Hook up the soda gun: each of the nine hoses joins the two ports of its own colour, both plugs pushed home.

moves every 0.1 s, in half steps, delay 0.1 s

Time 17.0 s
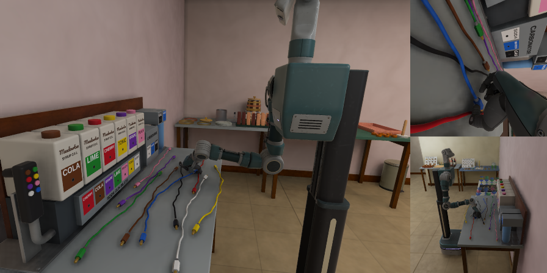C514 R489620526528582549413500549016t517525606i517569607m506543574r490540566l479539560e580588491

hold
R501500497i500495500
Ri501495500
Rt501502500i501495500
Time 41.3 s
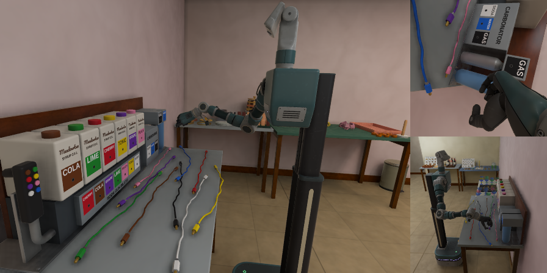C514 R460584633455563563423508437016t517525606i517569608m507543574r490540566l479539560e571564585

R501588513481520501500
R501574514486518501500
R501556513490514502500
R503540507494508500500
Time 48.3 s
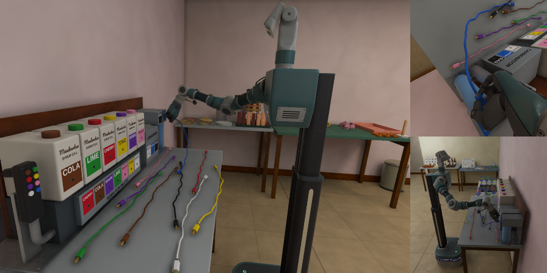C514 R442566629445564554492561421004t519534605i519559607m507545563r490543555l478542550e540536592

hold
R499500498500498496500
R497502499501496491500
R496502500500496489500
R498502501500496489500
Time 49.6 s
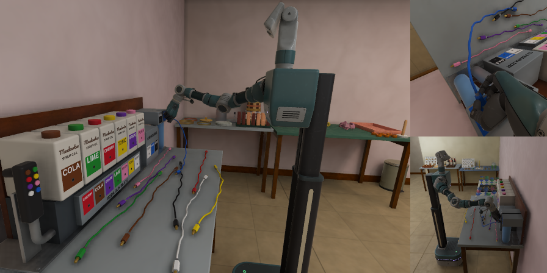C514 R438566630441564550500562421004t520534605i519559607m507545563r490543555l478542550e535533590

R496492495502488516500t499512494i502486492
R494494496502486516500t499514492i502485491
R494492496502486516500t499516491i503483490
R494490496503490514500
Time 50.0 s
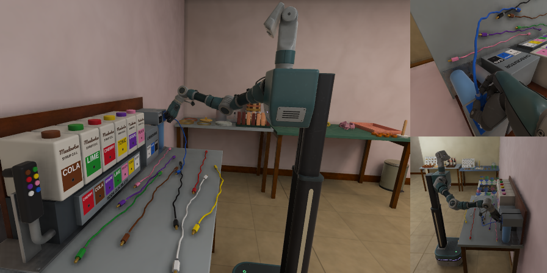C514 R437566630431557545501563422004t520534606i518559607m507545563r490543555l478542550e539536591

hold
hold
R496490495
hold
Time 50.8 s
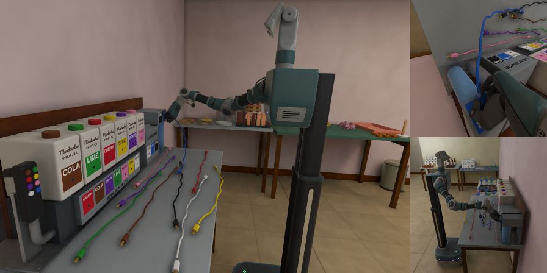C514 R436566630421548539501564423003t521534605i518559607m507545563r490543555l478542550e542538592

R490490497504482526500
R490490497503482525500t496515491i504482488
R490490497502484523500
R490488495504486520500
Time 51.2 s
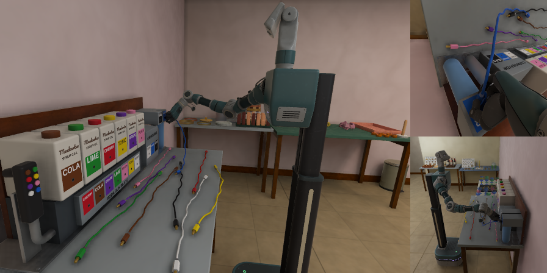C514 R435565630411535530500565424003t522534605i518560607m507545563r490543555l478542550e545542592

R486484492503488518500e500490504
R487486494501492514500e512464525
R489488498e510458526
Rt498515492i503483490e495474510
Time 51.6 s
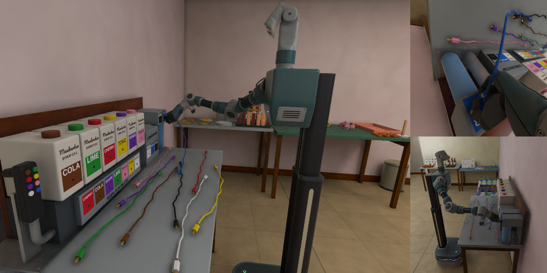C514 R435565630406526524499566425003t522534604i518559607m507545563r490543555l478542550e549538596

R489488498
hold
hold
R499496498t499513494i502485491
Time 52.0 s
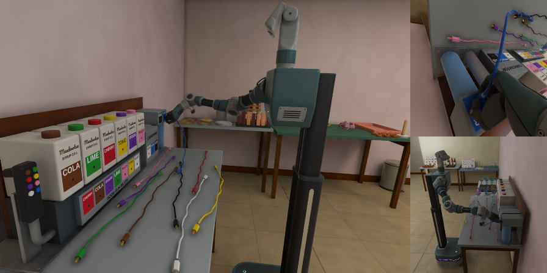C514 R434565630406526524499566425003t523535604i520559607m507545563r490543555l478542550e549537596

R508504499t499505498i501493497
R508504499t500499500i501500500
R510502498500502500500i500501500
R528498494t500498500i500502500
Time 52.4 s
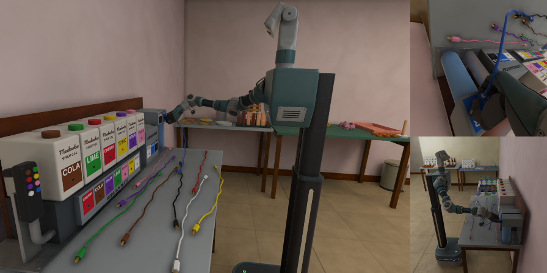C514 R435565629406525524498566425004t523533605i520559607m507545563r490543555l478542550e551538597

R548488486498502501500t500498500i500503500
R561476470494510500500t500495500i500505500r500500501
R556472457487520499500t497492501i498508501m500499505r500499502l500499503
R539476451480526499500t496493501m500499506r500498506
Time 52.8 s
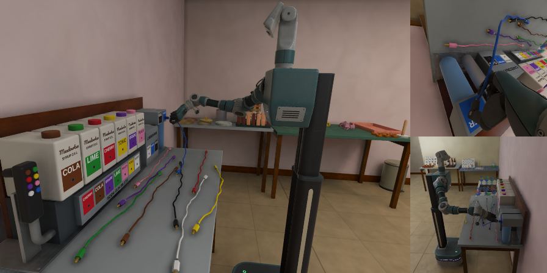C514 R446562625409527531492562422012t522528605i519565607m507545564r490543556l478542551e568537602

R520482452478528500500t496496501i498505500m500500506r500497505l501498506
R512482454478530500500t497499501i499502500m499500506r500499506l500499503
R513482456478530500500m499499505r500500504l501498503
R517482455478530498500m500499504r500501503l501499503
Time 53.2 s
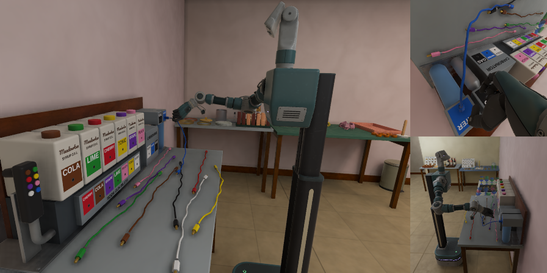C514 R450559616417533545474549417018t518524606i517570607m506544572r490540563l478539556e575533605

R517482455478530498500r500500502
R514486454478530500500
R512496454478530500500r500499501l500500501
R512510454477530500500
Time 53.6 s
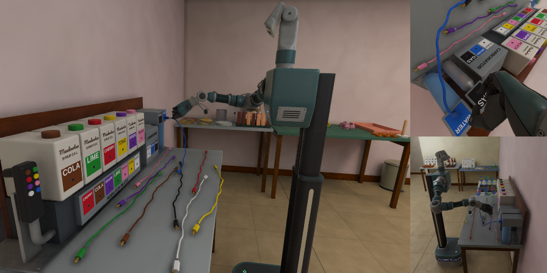C514 R453557608427541555459538417018t517524606i517570608m506543574r490540565l479539559e577531606

R510526453477530500500
R510536453478532498500
R510538453478532498500
R512540453478530500500
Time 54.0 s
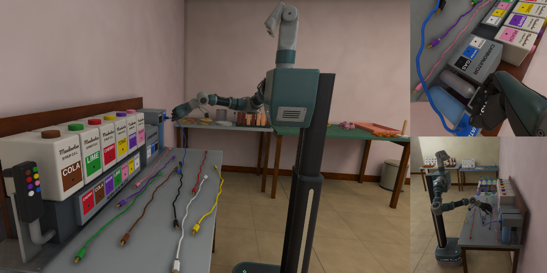C514 R456563598442552562440524424018t517524606i517570608m506543574r490540566l479539559e575540602

R512540453480530499500
R511540455480530499500
R509540456478530500500
R510540455478530500500
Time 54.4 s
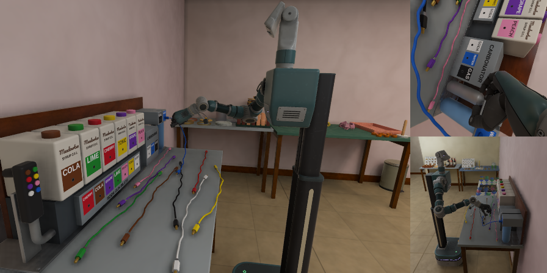C514 R458574587458564564423512438018t517524606i517570608m506543574r490540566l479539559e573553595

R510540455480530499500
R510540455480530499500
R510540455478530500500
R510540455478530498500
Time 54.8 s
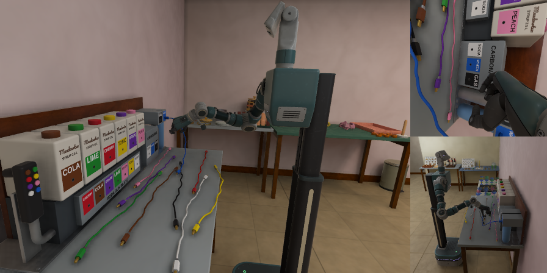C514 R461583578473575561410504456018t517524606i517570608m506543574r490540566l479539559e570564584

R511540457480530497500
R509540458480530499500
R509540456478530500500
R511540455478530500500
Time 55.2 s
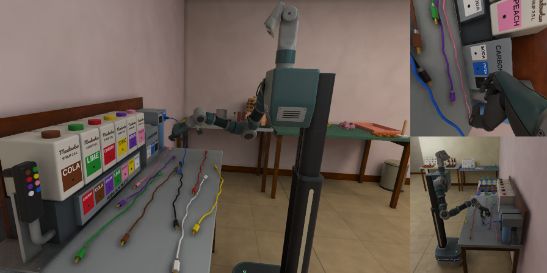C514 R463592570486583554403500474018t517524606i517570608m506543574r490540566l479539559e568574573

R512540454480530499500
R517542444480530499500
R519544433480528499500
R519538433482524498500
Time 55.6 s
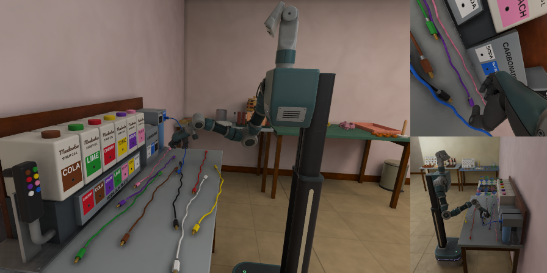C514 R467602556498592540400498500018t517524606i517570608m506543574r490540566l479539559e567581560

R518532442487520499500
R515524456491514499500
R511514468494510500500
R506506483496506500500
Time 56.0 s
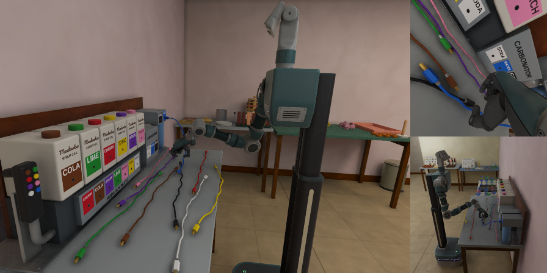C514 R470608547503595533401500511018t517524606i517570608m506543574r490540566l479539559e569585551

hold
hold
hold
hold
R502510499
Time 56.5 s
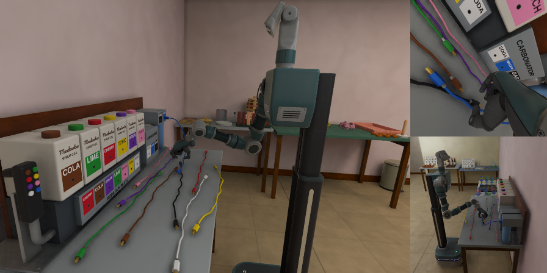C514 R470608545504595531401500512018t517524606i517570608m506543574r490540566l479539559e568585550

R500524500503498501500
R501536502
R501542502503500501500
R500536500503500501500
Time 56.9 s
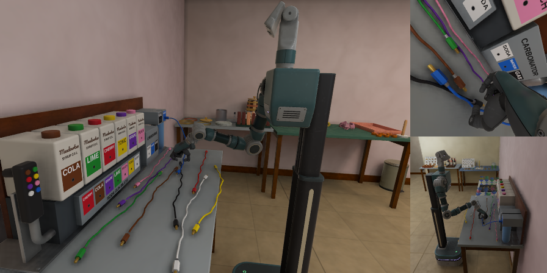C514 R470614546504595532401500512018t517524606i517570608m506543574r490540566l479539559e571585550

R501528497
R502522499
R504514499
R511506496
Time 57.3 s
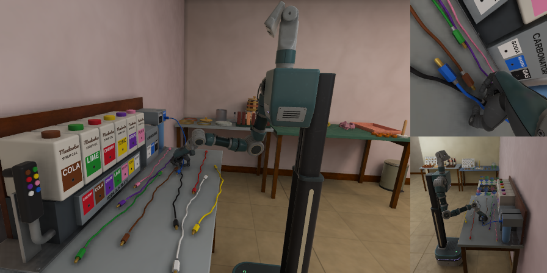C514 R470621546503594533401499512018t517524606i517570608m506543574r490540566l479539559e572586549

R525502492
R538500487
R547500484
R550500480
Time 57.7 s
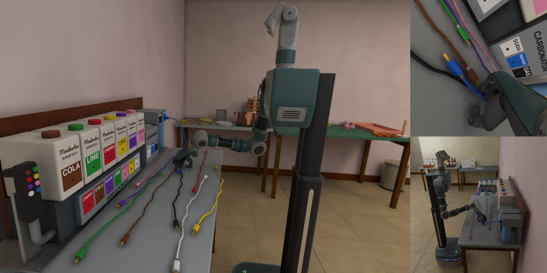C514 R476621544503594533401499512018t517524606i517570607m506543574r490540566l479539559e579587549

R550498479
R541500480
R532500483
R523500487
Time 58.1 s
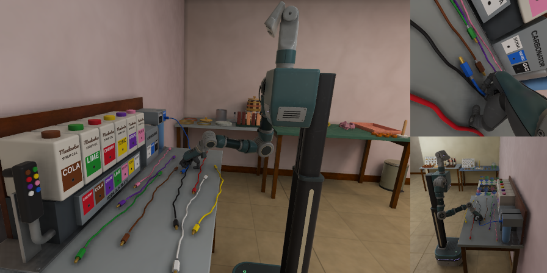C514 R486621541503594533401499512018t517524606i517570608m506543574r490540566l479539559e587587548

R515498490
R500488494
R483474496
R477448490
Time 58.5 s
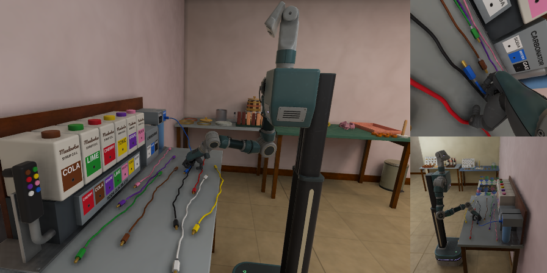C514 R487619539503594533401499512018t517524606i517570608m506543574r490540566l479539559e586587547

R480426482
R482414477
R484414476
R488426479
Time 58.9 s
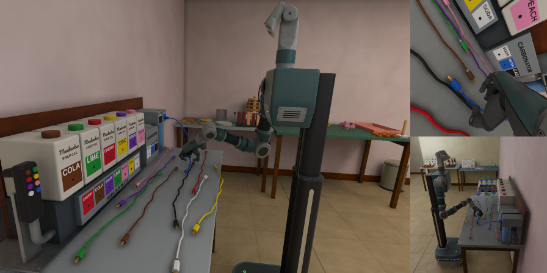C514 R482604536503594533401499512018t517524606i517570608m506543574r490540566l479539559e575587544

R491440482
R495456487
R496470491
R498484494
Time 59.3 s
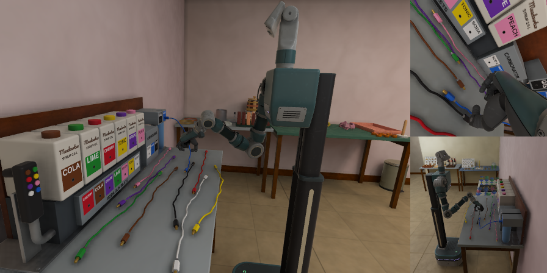C514 R480592532503594533401499512018t517524606i517570608m506543574r490540566l479539559e568587542

hold
hold
hold
hold
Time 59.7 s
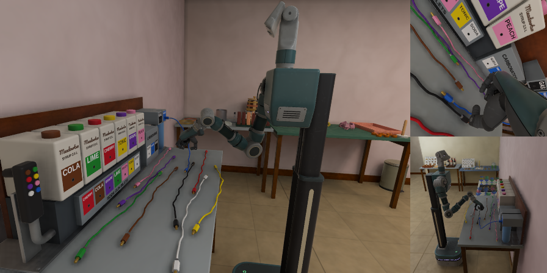C514 R480591532503594533401499512018t517524606i517570608m506543574r490540566l479539559e567587542

hold
R501502497
hold
hold
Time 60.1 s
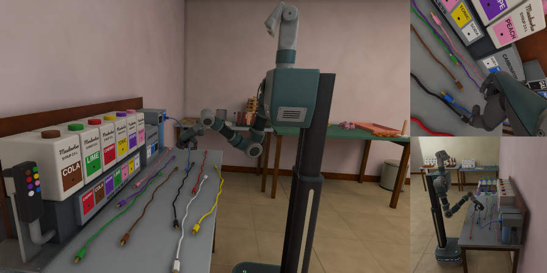C514 R480591532503594533401499512018t517524606i517570608m506543574r490540566l479539559e567587542

hold
B500502500
B500509500
B500518500
B500528500
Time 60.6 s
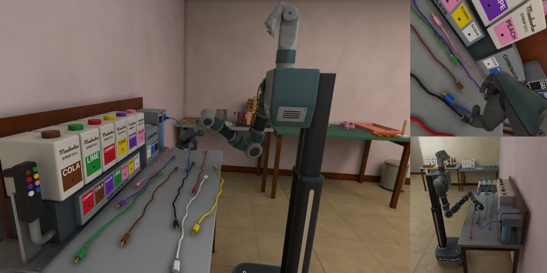C514 R479591529503594533401499512018t517524606i517570608m506543574r490540566l479539559e567587538

B501537501
B501545501
B501551500
B500556500
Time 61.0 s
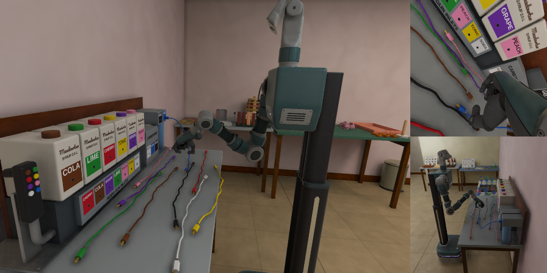C514 R476591507503594533401499512018t517524606i517570608m506543574r490540566l479539559e564587520

B500561500
B501564501
B501565501
B501565501
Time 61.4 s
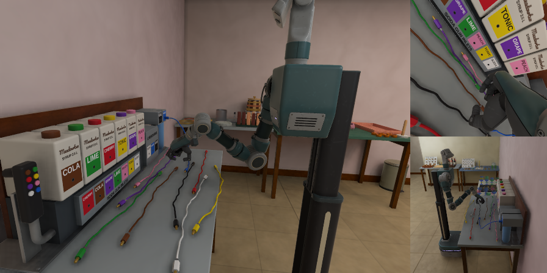C514 R473591482503594533401499511018t517524606i517570608m506543574r490540566l479539559e560587492

B501565500
B501563500
B500559500
B500553501
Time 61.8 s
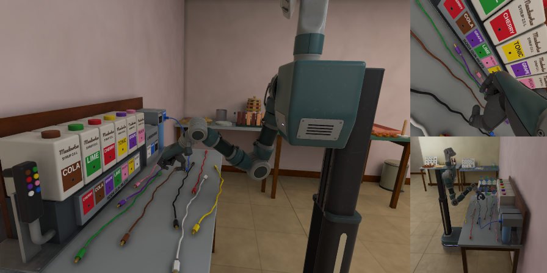C514 R469591454503594533401499511018t517524606i517570608m506543574r490540566l479539559e556587465

B501547501
B501540500
B500532500
B500523500
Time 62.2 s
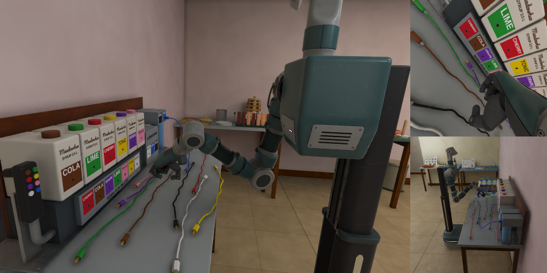C514 R466591436503594533401499511018t517524606i517570608m506543574r490540566l479539559e554587447

B500514500
hold
hold
R501500502498500501500t500501500 B500500500
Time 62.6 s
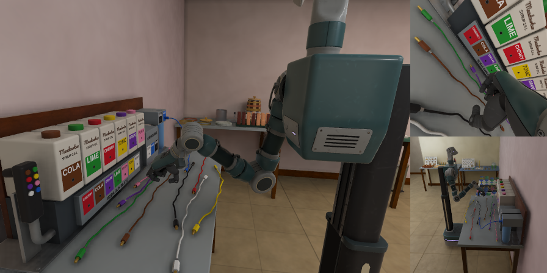C514 R466591433503594533401499511018t517524606i517570608m506543574r490540566l479539559e554587443

R491498505493500505500i500499500
R478496509486500509500
R466496517477500513500
R459498526470500518500
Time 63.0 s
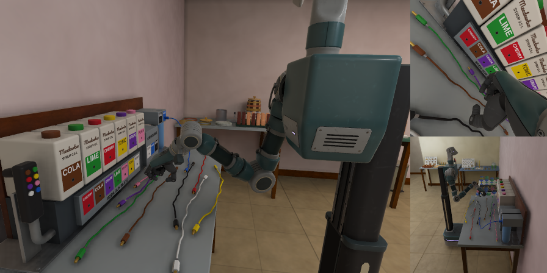C514 R461591435497597523401495511016t517525606i517569608m506543574r490540566l479539559e554587444

R454502530469500520500
R452508531469502520500
R451514529469502518500
R451518529469500518500
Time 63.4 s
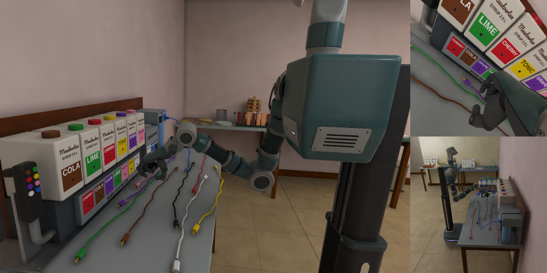C514 R448593442482598496403483515016t517525606i517569608m506543574r490540566l479539559e554586445

R449518530469500520500
R449520530467500521500
R447524529467500521500
R443530530471500520500
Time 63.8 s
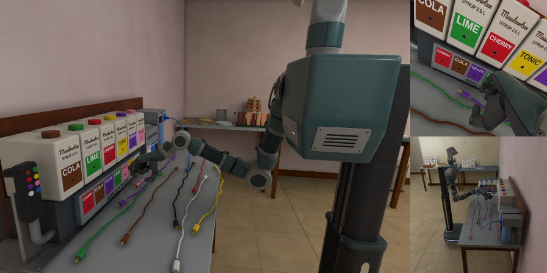C514 R437597447470592475405475520016t517525606i517569608m506543574r490540566l479539559e553586448

R447538529476502516500
R456542525483502511500
R468534517490500508500
R478524510495500504500
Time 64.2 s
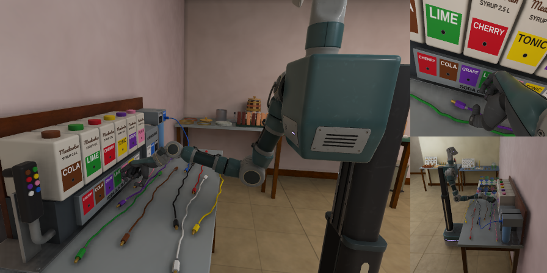C514 R427605453462585463408470525016t517525606i517569608m506543574r490540566l479539559e548584450

R491512504
hold
R503500497501500502500
hold
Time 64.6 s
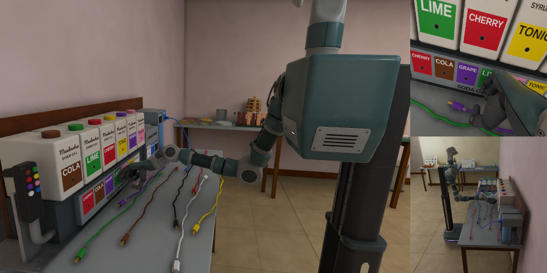C514 R426607454461584462408469525016t517525606i517569608m506543574r490540566l479539559e547583451

R501498497
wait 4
R500496496
hold
R501498497
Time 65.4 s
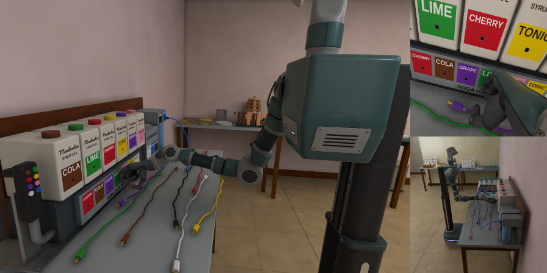C514 R425607453461584462408469525016t517525606i517569608m506543574r490540566l479539559e547583451

hold
R502504493500502500500
R499514481500504500500
R495524470502508499500e498506479
R492534462502510499500e501504485
